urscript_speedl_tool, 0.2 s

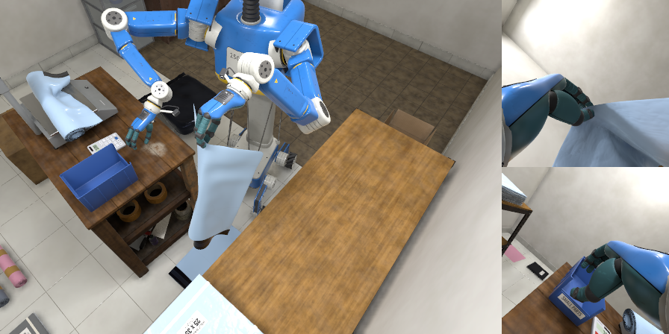R -425 1001 787, -25 91 -34, -52 -42 -74, 47, tips 15 16 124, 21 78 125, 4 78 125. L -108 626 505, -32 85 -43, 51 53 67, 2, tips 15 -41 123, 21 -55 125, 4 -61 124. Base. Camera 1967, 1 83 56, 100 -1 0

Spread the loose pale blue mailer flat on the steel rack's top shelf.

speedl(in_tool([0.000, 0.000, 0.000, 0.00, 0.00, 0.00]), a=5) # right
rq_move(130) # right
set_thumb([0.000, 0.000, 0.000]) # right
set_index([0.000, 0.000, 0.000]) # right
set_middle([0.000, 0.000, 0.000]) # right
speedl(in_tool([0.000, 0.000, 0.000, 0.00, 0.00, 0.00]), a=5) # left
rq_move(255) # left
set_thumb([0.000, 0.000, 0.000]) # left
set_index([0.000, 0.000, 0.000]) # left
set_middle([0.000, 0.000, 0.000]) # left
set_base([0.000, 0.000, 0.00])
